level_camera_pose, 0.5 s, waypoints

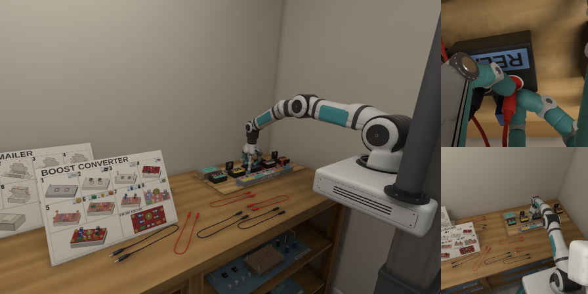R 206 519 1413, 2 99 15, -89 -5 46, 6, tips 0 -12 132, 96 -31 142, 6 6 129, -4 12 130, -96 -32 142. Base. Camera 570, 1 28 96, 100 -4 0
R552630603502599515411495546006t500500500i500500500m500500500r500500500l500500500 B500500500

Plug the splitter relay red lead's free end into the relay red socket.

R551631603502599515411495546000t500512491i494502503m495496496r505487490l505502503
